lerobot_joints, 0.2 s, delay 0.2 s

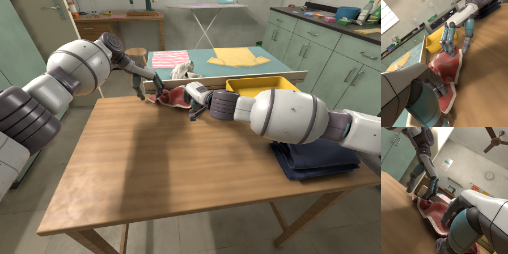R joints 102 49 -79 110 11 -48 72, 871 -118 36, 51 13 -85, 82 21 53, 37, tips 21 29 153, 30 86 155, 6 86 155. L joints 116 12 -67 32 105 -79 -73, 985 52 30, 1 -5 -100, -5 100 -5, 48, tips 21 -24 153, 30 -92 154, 6 -92 154. Torso joints 287. Base. Head -10 42. Camera 258 -14 463, 73 -13 -67, -17 -99 0
{"right_j1.pos": 102.3, "right_j2.pos": 49.3, "right_j3.pos": -78.9, "right_j4.pos": 109.5, "right_j5.pos": 11.0, "right_j6.pos": -48.0, "right_j7.pos": 71.7, "right_grip.pos": 31, "right_thumb_x.pos": 21.4, "right_thumb_y.pos": 28.8, "right_thumb_z.pos": 153.2, "right_index_x.pos": 29.6, "right_index_y.pos": 85.8, "right_index_z.pos": 154.6, "right_middle_x.pos": 5.8, "right_middle_y.pos": 85.7, "right_middle_z.pos": 154.7, "left_j1.pos": 115.5, "left_j2.pos": 12.2, "left_j3.pos": -66.6, "left_j4.pos": 32.1, "left_j5.pos": 104.6, "left_j6.pos": -78.8, "left_j7.pos": -73.1, "left_grip.pos": 41, "left_thumb_x.pos": 21.2, "left_thumb_y.pos": -23.5, "left_thumb_z.pos": 153.4, "left_index_x.pos": 30.0, "left_index_y.pos": -92.3, "left_index_z.pos": 154.4, "left_middle_x.pos": 5.8, "left_middle_y.pos": -92.3, "left_middle_z.pos": 154.5, "t1.pos": 286.8, "forward.pos": 0.0, "left.pos": 0.0, "turn_left.pos": 0.0, "pan.pos": -9.9, "tilt.pos": 41.9}

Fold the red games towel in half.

{"right_j1.pos": 102.3, "right_j2.pos": 49.3, "right_j3.pos": -78.8, "right_j4.pos": 109.5, "right_j5.pos": 10.9, "right_j6.pos": -48.0, "right_j7.pos": 71.7, "right_grip.pos": 20, "right_thumb_x.pos": 21.5, "right_thumb_y.pos": 34.8, "right_thumb_z.pos": 153.3, "right_index_x.pos": 29.6, "right_index_y.pos": 77.9, "right_index_z.pos": 154.6, "right_middle_x.pos": 5.8, "right_middle_y.pos": 77.3, "right_middle_z.pos": 154.7, "left_j1.pos": 115.5, "left_j2.pos": 12.2, "left_j3.pos": -66.6, "left_j4.pos": 32.0, "left_j5.pos": 104.6, "left_j6.pos": -78.8, "left_j7.pos": -73.1, "left_grip.pos": 41, "left_thumb_x.pos": 21.2, "left_thumb_y.pos": -23.4, "left_thumb_z.pos": 153.4, "left_index_x.pos": 30.0, "left_index_y.pos": -91.6, "left_index_z.pos": 154.4, "left_middle_x.pos": 5.7, "left_middle_y.pos": -92.9, "left_middle_z.pos": 154.5, "t1.pos": 286.7, "forward.pos": -0.2, "left.pos": -0.2, "turn_left.pos": 0.0, "pan.pos": -10.0, "tilt.pos": 41.9}
